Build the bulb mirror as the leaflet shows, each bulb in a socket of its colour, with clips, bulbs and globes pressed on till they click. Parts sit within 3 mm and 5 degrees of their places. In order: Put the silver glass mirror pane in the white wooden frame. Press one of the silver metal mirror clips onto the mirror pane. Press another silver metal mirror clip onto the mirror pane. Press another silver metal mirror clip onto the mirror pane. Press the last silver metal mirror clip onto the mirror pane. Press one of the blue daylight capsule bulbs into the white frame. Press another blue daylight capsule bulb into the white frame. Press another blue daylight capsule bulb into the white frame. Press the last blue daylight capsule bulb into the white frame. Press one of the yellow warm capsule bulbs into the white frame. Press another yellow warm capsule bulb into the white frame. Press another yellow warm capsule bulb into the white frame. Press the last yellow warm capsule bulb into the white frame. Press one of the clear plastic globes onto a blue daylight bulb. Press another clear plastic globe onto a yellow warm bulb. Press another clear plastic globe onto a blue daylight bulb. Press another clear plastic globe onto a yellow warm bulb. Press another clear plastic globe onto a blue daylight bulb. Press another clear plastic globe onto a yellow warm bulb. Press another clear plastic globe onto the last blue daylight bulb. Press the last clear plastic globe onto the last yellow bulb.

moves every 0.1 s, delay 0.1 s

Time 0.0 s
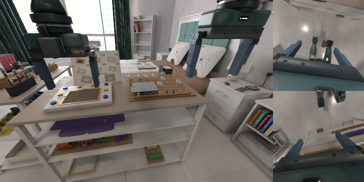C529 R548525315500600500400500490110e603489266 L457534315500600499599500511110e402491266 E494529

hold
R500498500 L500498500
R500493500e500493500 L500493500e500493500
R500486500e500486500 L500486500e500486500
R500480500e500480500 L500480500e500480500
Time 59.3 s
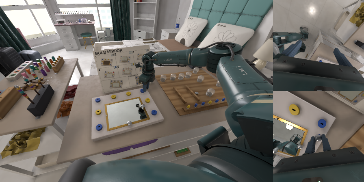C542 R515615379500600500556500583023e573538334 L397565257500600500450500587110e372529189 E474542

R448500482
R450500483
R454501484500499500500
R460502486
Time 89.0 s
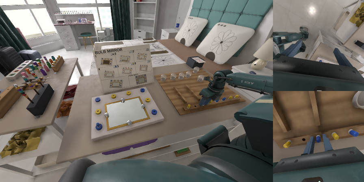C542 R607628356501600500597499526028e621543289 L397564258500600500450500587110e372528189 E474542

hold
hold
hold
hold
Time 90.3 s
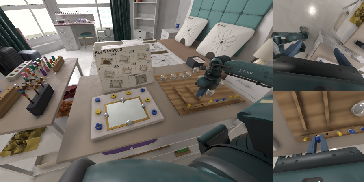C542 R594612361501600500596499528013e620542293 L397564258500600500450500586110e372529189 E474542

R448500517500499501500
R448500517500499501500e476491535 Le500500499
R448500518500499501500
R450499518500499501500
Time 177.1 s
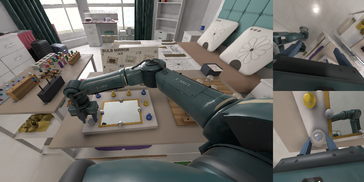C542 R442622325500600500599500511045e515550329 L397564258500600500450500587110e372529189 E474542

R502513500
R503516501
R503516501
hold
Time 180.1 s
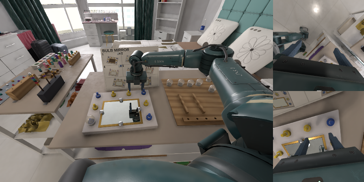C542 R504610374500599512600499507067e569541335 L397564258500600500450500587110e372529189 E474542

R547500531503501500500e524497491
R548499530503501500500
R549500529503501500500
R549500529503501500500
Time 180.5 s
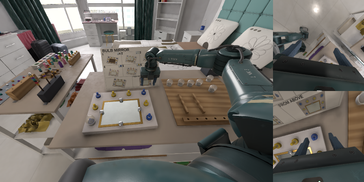C542 R524610387500599515600499505067e580541331 L397564258500600500450500587110e372529189 E474542

R549500529503501500500
R549500528503501500500
R550500528503501500500
R549501527503501500500
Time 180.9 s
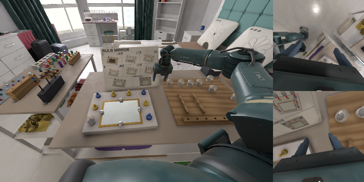C542 R545610399500598519600500504067e586542328 L397564258500600500450500587110e372529189 E474542

R543504524503501499500
R536507521502501500500
R522510514501501500500
R512512507
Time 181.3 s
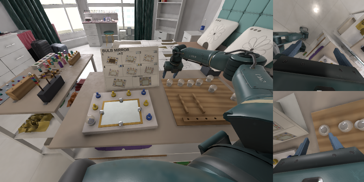C542 R563611409500598522600500503067e587544327 L397564258500600500450500587110e372529189 E474542

R504508502
hold
hold
hold
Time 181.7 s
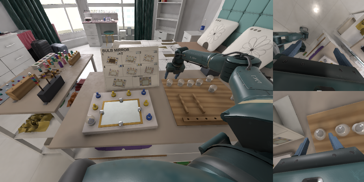C542 R566615411500598522600500502067e586546328 L397564258500600500450500586110e372529189 E474542

hold
R502508502
R504516504501500500500
R504523503
R502524501
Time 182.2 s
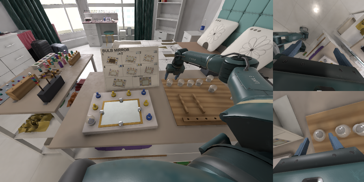C542 R567618411500597523600499502067e585547328 L397564258500600500450500587110e372529189 E474542

R500521500
R499517501
R500510500
hold
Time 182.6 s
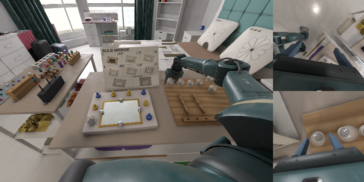C542 R568626412500597523600500503067e583551329 L397564258500600500450500587110e372529189 E474542

hold
R500500500500500500467
hold
hold
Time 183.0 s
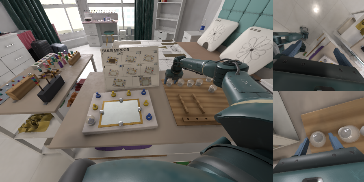C542 R568627412500597523600500503066e583552329 L397564258500600500450500587110e372529189 E474542

hold
hold
hold
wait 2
R500486500
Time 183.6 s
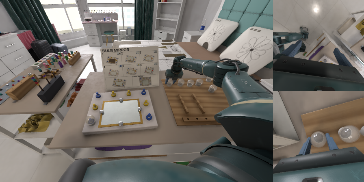C542 R568627412500597523600500503048e583552329 L397564258500600500450500587110e372529189 E474542

R499470500
R492458497e510479498
R481457493e509477497
R465468488499499500500
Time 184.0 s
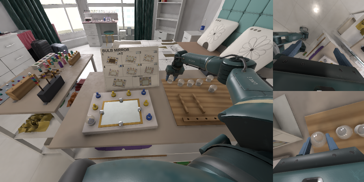C542 R566617411500597523600500503048e585546328 L397564258500600500450500587110e372529189 E474542

R452484484499498500500
R444495482499498500500
R444499482
R443500482500498501500
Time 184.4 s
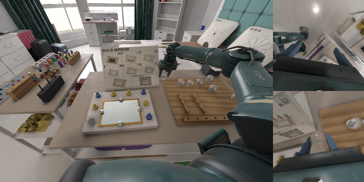C542 R549608406500597523600499504048e585541329 L397564258500600500450500587110e372528189 E474542

R444500482500498501500
R445500482
R444500481499499500500
R444501481499498500500e469497510
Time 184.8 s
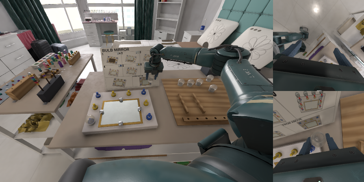C542 R525608398499597523600500506048e576541332 L397564258500600500450500587110e372528189 E474542

R445501482e467496509
R444500482500498501500
R444500482
R445500482499499500500
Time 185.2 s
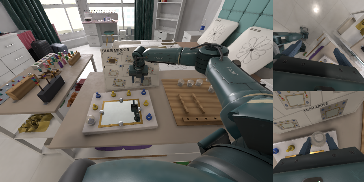C542 R501609391498597523600500509048e562541336 L397565258500600500450500587110e372529189 E474542

R446500482499499500500
R449500483500498500500
R453501484500498501500
R461501487
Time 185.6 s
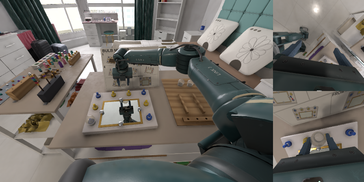C542 R478608384498597522599500510048e545542337 L397565258500600500450500587110e372529189 E474542

R470502490
R480503494
R488504496
R495503498
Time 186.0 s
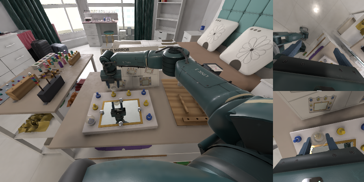C542 R465609379497597522599500511048e533543336 L397564258500600500450500587110e372529189 E474542

hold
R500500501
hold
hold
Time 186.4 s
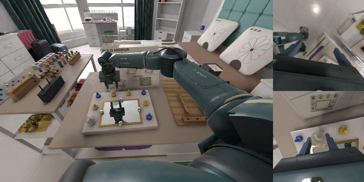C542 R463610379497597522599501511048e532543335 L397564258500600500450500587110e372529189 E474542

hold
R500507499
R500514499
R500518499
R500517499
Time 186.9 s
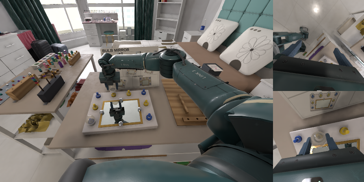C542 R463613379497597522599500511048e532545335 L397564258500600500450500587110e372529189 E474542

R500516499
R499514500
R499512500
R500511500
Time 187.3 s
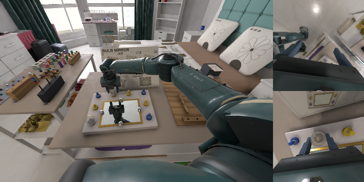C542 R463619379497597522599501511048e531548335 L397564258500600500450500587110e372529189 E474542

hold
R501503500
hold
hold
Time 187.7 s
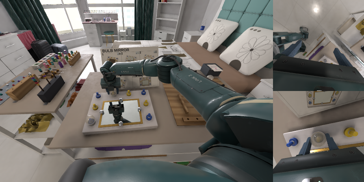C542 R463622379497597523599501511048e530549335 L397564258500600500450500587110e372529189 E474542

R501507500
R502510500
R502513499
R503516499
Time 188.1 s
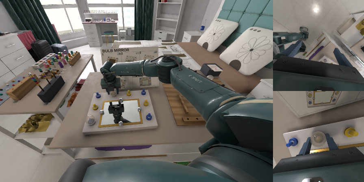C542 R463622379496597523599501512048e530550335 L397564258500600500450500587110e372529190 E474542

hold
R503516500
hold
hold
R502508501
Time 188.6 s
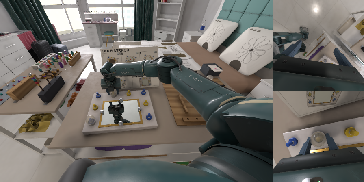C542 R463622379496597524599501512048e530550335 L397565258500600500450500587110e372529190 E474542

R501502502498500499516
R501500502
hold
hold
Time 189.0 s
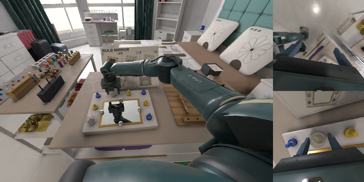C542 R464622379497597522599500512064e530550334 L397564257500600500450500587110e372529189 E474542

hold
hold
R500486500
R502473500
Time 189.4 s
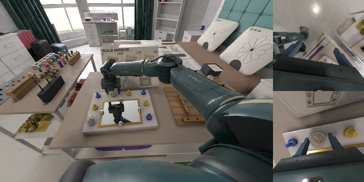C542 R464622378497597522599500512064e530550334 L397564258500600500450500587110e372529189 E474542

R514465501500501500500
R528469502500502500503
R543478504500504500500e543482507
R552490505501505499500
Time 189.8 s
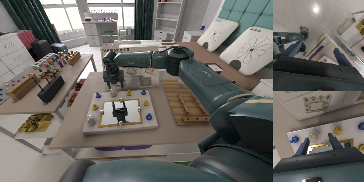C542 R471608379497597523600501510067e538543336 L397564258500600500450500587110e372529189 E474542

R556498506501506499500
R556501506501505500500
R557501506500505500500
R557500505500505499500
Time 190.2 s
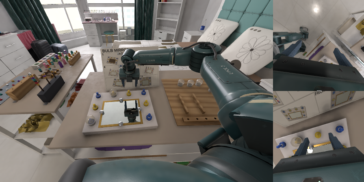C542 R495607381499597524600500502067e559540337 L397565258500600500450500587110e372529189 E474542

R555500505501505499500
R555500505501505500500
R556500506501506500500e541498483
R556500506501506500500e537496482
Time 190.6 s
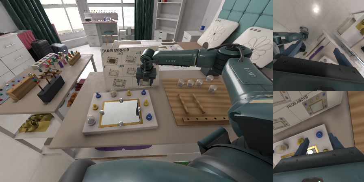C542 R518607383501597525600500494067e578540332 L397565258500600500450500587110e372529189 E474542

R556500506501505499500
R556500506501505499500
R555500506501505499500
R556500505501505500500
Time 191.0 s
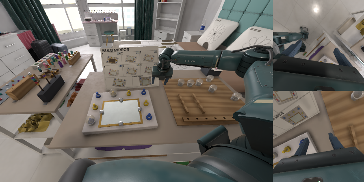C542 R542607385504596526599500486067e593539324 L397564258500600500450500587110e372529189 E474542

R556500505501505500500
R557500506501506499500
R556500506501506499500
R556500506501505500500
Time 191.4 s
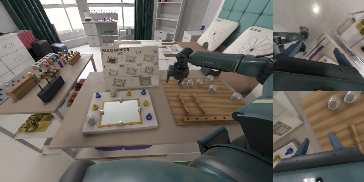C542 R566607387507596527598499479067e605540314 L397564258500600500450500587110e372529189 E474542

R557500505501505500500
R557500505501505499500
R556500506501506499500
R556500506501506499500
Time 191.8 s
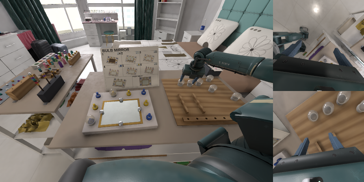C542 R589607389509596528596499472067e611541306 L397564258500600500450500587110e372529189 E474542

R556500505501505500500
R556500505501505500500
R557500505502505499500
R555501505502505499500
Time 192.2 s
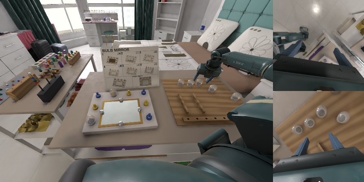C542 R613607391511595528593500464067e614541302 L397564258500600500450500587110e372529189 E474542

R554502505501506499500
R552504505501506500500
R542509504501504500500
R533514503501503499500e489502515 Le500501500
